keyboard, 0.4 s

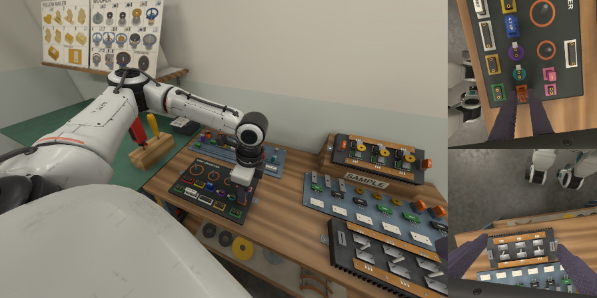R 364 238 25, 0 100 0, -75 0 66, 128. L 64 435 279, 0 100 0, 42 0 91, 21. Base. Head 41 40. Camera 473, 0 64 77, 100 0 0

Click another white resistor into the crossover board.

L> d33 r43 w36 z5
